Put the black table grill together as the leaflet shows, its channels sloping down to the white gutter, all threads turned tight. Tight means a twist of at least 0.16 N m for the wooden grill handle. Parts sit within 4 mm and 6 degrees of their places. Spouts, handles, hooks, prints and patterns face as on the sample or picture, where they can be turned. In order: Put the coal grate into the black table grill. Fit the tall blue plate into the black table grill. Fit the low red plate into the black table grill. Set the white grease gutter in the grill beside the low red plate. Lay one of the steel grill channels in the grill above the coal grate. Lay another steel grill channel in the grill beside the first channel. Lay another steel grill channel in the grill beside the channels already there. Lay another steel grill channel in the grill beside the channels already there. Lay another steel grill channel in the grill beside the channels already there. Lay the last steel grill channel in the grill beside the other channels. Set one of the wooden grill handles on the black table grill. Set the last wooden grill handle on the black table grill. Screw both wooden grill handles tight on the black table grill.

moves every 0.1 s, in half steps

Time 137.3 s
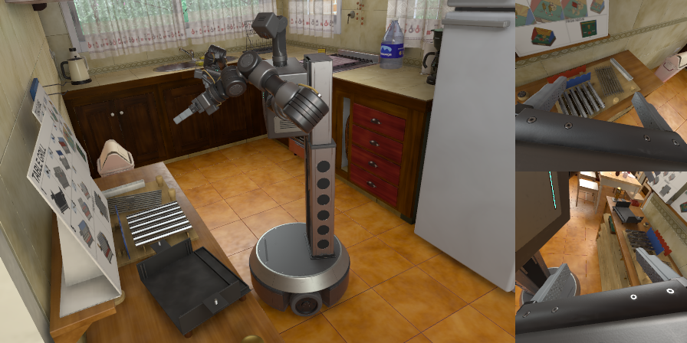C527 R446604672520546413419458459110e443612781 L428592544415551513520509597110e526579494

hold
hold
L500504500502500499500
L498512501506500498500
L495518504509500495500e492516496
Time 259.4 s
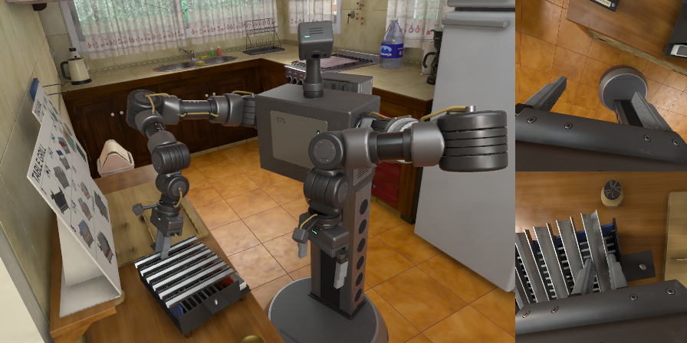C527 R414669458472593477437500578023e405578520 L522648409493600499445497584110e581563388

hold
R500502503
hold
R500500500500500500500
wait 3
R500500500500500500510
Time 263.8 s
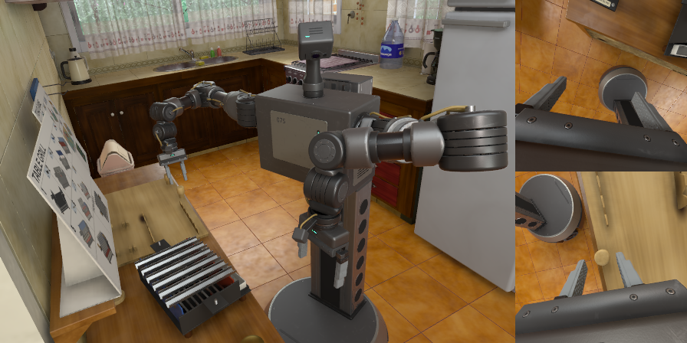C527 R402675584515594470410500456049e435601646 L522648409493600499445497584110e581563388

R498500501
hold
R500500500
R500516497
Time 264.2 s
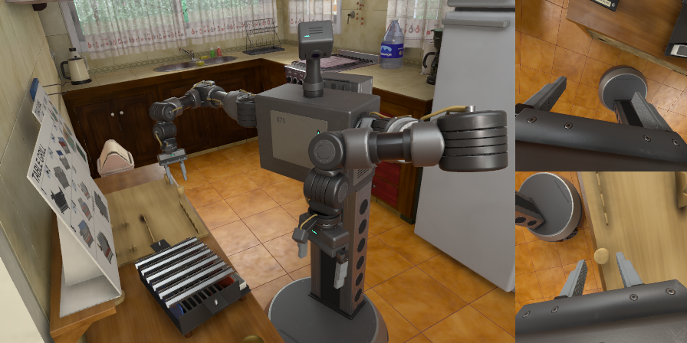C527 R402675584515595471410500456049e435600646 L522648409493600499445497584110e581563388

R502534493e490486497
R502542493
R502540493
R502534493
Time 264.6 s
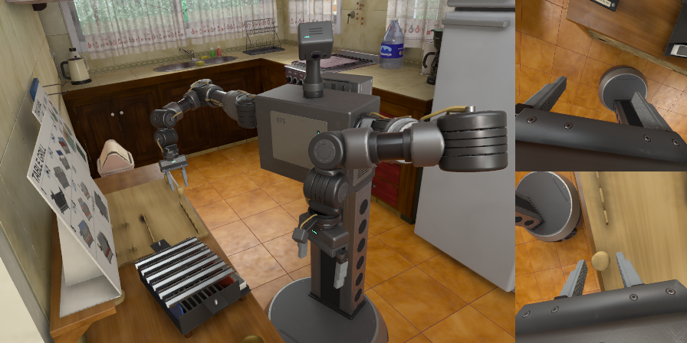C527 R403683583515595471410501456049e433599645 L522648409493600499445497584110e581563388

R504528495
R502518496
hold
hold
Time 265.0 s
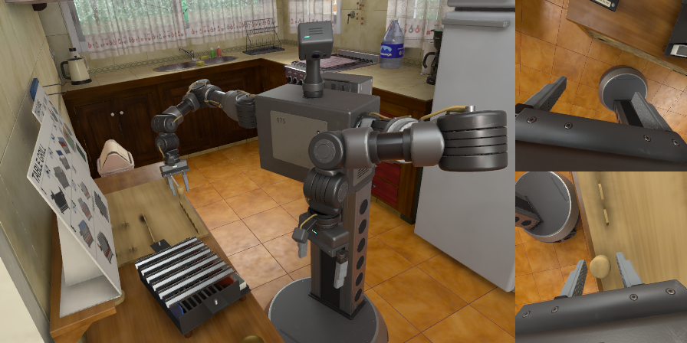C527 R403687582515595471410500456049e431599644 L521648409493600499445497584110e581563388

R501500502500498500460
R501500502500498500460
R500500500500500500460
R499498498498500501461
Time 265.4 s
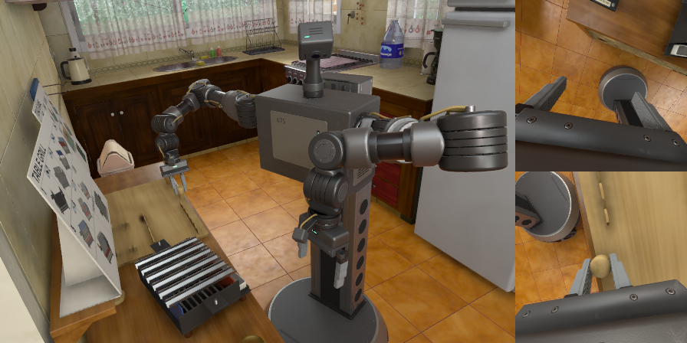C527 R403687582515595471410500455029e431599644 L522648409493600499445497584110e581563388

hold
R500500500500500500500
hold
hold
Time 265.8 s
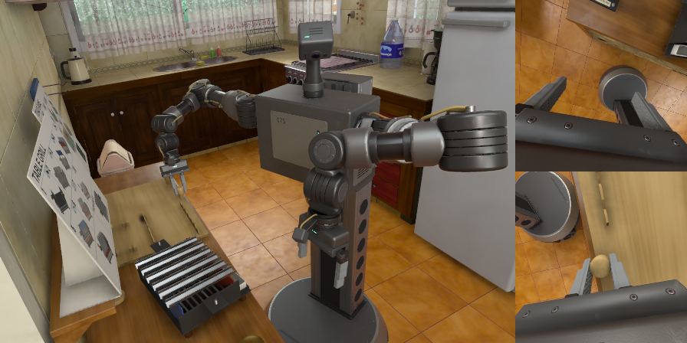C527 R403687582515594471411500455028e431599644 L522648409493600499445497584110e581563388

hold
R504478492
R509456478500502500500
R517446449502506499500
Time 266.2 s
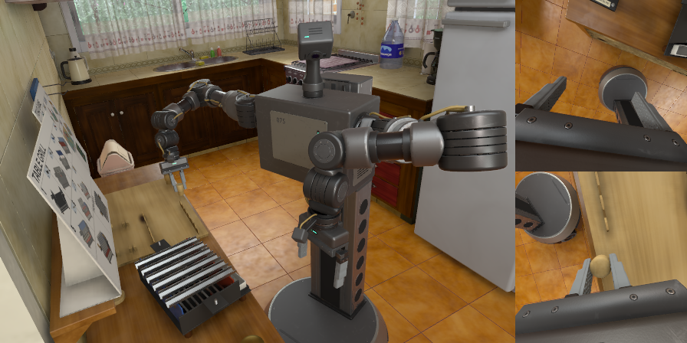C527 R404682579514595471410500457028e432599644 L521648409493600499445497584110e581563388

R524448423502508499500
R527456404500506497500
R529464397500506497500
R529470397500508497500
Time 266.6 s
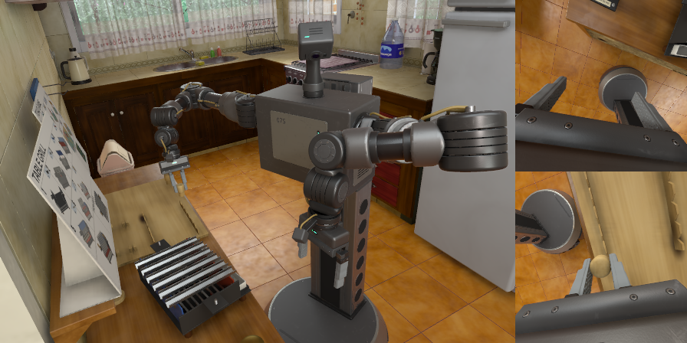C527 R410673558514595471408502461028e422599637 L522648409493600499445497584110e581563388

R530474398500510497500
R531476396499510498500
R531478396499508498500
R531478396500508497500e432488401
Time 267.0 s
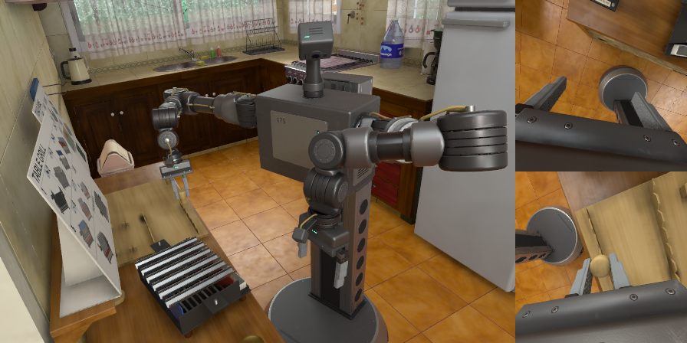C527 R417668536513594470406503467028e407599620 L522648409493600499445497584110e581563388

R529478397500508497500e435482393
R531476396499508498500
R533476396499510498500
R536476396500510500500
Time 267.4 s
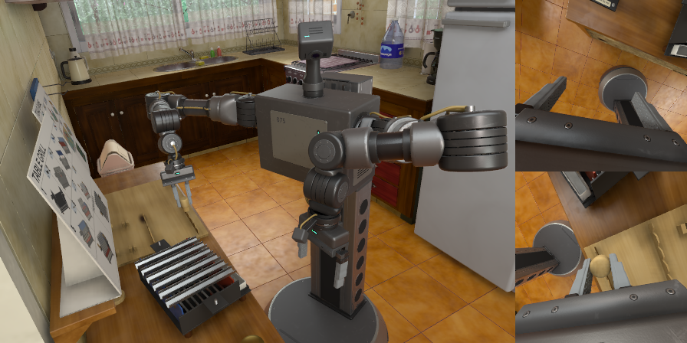C527 R423663514512594469404504474028e395596596 L522648409493600499445497584110e581563388

R536478396500510500500
R537478398498510501500e481462373
R537478398498510501500e494454371
R536478399498510501500e504462374
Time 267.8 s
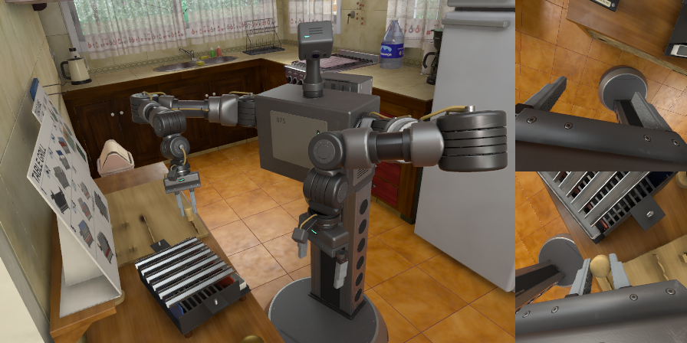C527 R431659493510594469402503481028e391589568 L522648409493600499445497584110e581563388

R539482399500508500500e512472375
R537484398498508501500e523462379
R538488395498510501500e529462384
R537492398498510501500e536476389
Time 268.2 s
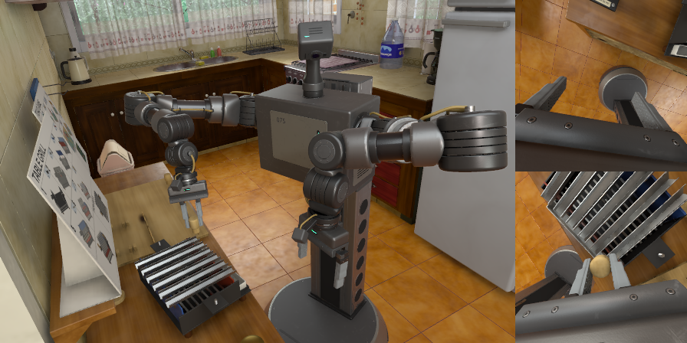C527 R439656471507594468401503487028e395581542 L522648409493600499445497584110e581563388

R539494399498510501500
R537496398498510501500
R539496397498510501500
R539498397498510501500
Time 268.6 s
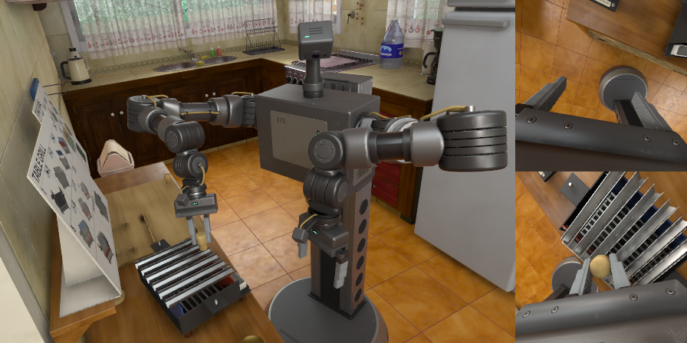C527 R448655449504594467400502495028e405580519 L521648409493600499445497584110e581563388

R536500396500510503500
R533502396500508503500
R532504397498508501500
R526512396498510501500
